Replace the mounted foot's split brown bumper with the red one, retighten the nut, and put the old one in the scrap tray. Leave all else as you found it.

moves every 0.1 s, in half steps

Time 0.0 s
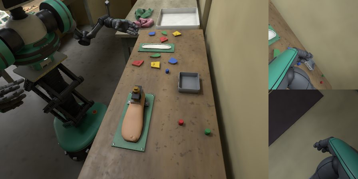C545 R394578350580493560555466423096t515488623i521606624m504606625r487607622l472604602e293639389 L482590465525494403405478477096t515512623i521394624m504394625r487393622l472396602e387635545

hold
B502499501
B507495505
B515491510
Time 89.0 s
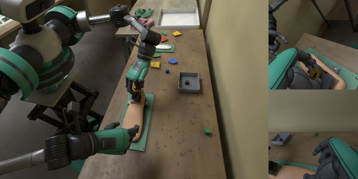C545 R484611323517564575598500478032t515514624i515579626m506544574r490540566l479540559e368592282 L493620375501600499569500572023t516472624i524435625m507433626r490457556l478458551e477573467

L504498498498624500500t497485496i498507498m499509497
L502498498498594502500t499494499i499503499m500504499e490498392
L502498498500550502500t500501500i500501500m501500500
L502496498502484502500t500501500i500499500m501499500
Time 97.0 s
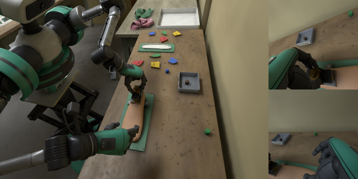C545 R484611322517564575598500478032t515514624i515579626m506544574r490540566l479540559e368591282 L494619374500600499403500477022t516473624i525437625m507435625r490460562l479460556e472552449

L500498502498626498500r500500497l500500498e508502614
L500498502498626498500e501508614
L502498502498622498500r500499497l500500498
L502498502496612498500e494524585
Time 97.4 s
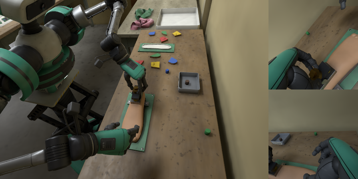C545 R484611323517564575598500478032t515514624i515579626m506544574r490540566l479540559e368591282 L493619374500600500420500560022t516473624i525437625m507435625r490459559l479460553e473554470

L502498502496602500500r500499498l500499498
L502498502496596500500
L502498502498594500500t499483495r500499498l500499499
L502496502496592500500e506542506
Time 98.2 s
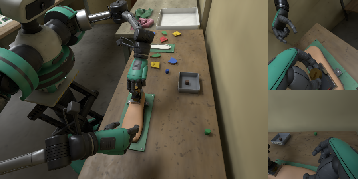C545 R484611323517565574598500478032t515514624i515579626m506544574r490540566l479540559e368591282 L493620374501600500542500591022t516473624i525437626m507435626r490457556l478458551e475570474

L504496500496622500500
L504496500496626500500e503512373
L504496498496612500500t499489497i498506498m499506498
L502496498498574500500t500498500i500502500m500502500
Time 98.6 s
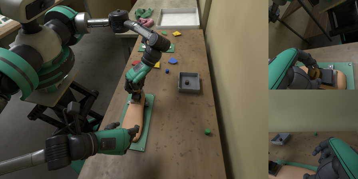C545 R484611323517564575598500478032t515514624i515579626m506544574r490540566l479540559e368592282 L493620374500600499595500532023t517473624i525435626m507434626r490457556l478458551e476574452

L502496498500520502500t499501500i500500499m500499500
L502496498502452502500t499502500i500499500e506498548
L502494500504400502500t498502500i500499500m500498500
L500494502504378502500t499502500i499499500m500498500e503488624
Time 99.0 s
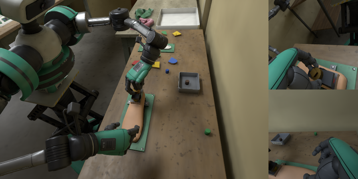C545 R484611322517564575598500478032t515514624i515579626m506544574r490540566l479540559e368592282 L494619374501600500575500566028t516475624i526433626m507432626r490457556l478458551e477574457

L498494502502376502500t499506500i499493499m500493499r500501502l500501501
L498496500500382502500t499506500i499490499m500493499r500502506l501503503e485462599
L498496498500390502500t499504500i499493499r500501505l500501504e481436570
L498498498500400502500i499498500l501501503
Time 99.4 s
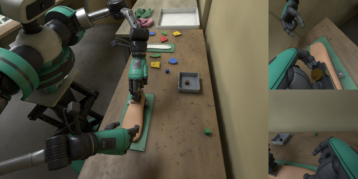C545 R484611323517564575598500478032t515514624i515579626m506544574r490540566l479540559e368592282 L494619374500600500505500600041t515481624i524424625m507425625r490459561l478460554e475566477

L498500498500408500500r500500502l500499504
L500500500500414500500r500500502e482426497
L500500500500414500500i500501500r500500502e489446485
L502500500500412500500r500500502l501500501e503490482
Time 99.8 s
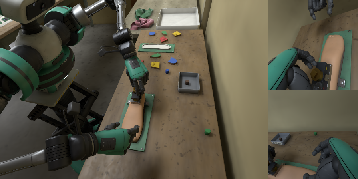C545 R484611323517564575598500478032t515514624i515579626m506544574r490540566l479540559e368592282 L493619374500600499447500585041t515481624i524425625m507425625r490459563l478459558e471552478

Re498500500 L502498500500410500500r500500502e514522471
L502498500500400502500r500500502l500501501
L500500500502384502500l500501501
L500502500502374502500r500501501
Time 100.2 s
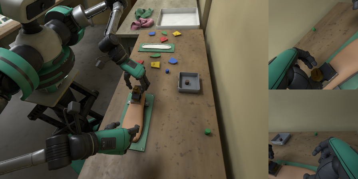C545 R484611323517564575598500478032t515514624i515579626m506544574r490540566l479540559e368592282 L494619374500600499404500527041t515481624i524425625m507425625r490459565l478461559e473554468

L498500498504372502500t500498500i500501500m499502500l501501501e499488384
L498502498504372502500t500495500i500505500m499505500l501500501
L498502500504372502500t500495500m500505500
L496504500504374504500t500496500i500505500m500505500e482524397
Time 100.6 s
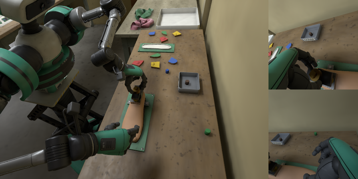C545 R484611322517564575598500478032t515514624i515579626m506544574r490540566l479540559e368592282 L494619374501600498419499442032t515477624i524430625m506429625r490460566l479461560e472555446

L498502500504376504500t500496500i500505500m500505500e485550409
L498500498502412504500t500496500m500505500
L496504500502458504500t500496500i500505500m500505500
Lt500495500i500499500m500500499
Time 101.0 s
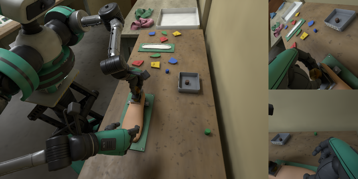C545 R484611322517564575598500478032t515514624i515579626m506544574r490540566l479540559e368592282 L494619374500600499459499409025t515474625i524434626m506432626r490460566l479461560e470562433

L496500502500506500500t500498500i500501500m500503499
L498500502500544500500t500492498i499504499m500506498r500500499l500500499e506480526
L500500502498588498500t500487496i499508498m500509497r500500497l500500497
L500500502498616498500t500486496l501500497
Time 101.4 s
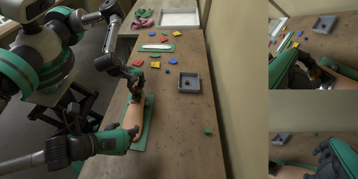C545 R484611322517564575598500478032t515514624i515579626m506544574r490540566l479540559e368592282 L494619374500600499426499433023t516472624i524435625m506434625r490460564l479461558e471558438

L500498502498622498500t500485496i499507498r500500497e515472595
L500498502498624498500t500483495i499507498m500508497r500500497l501499498
L502498502498624498500l500500498e506490612
L502498502498624498500r500500497l500500498
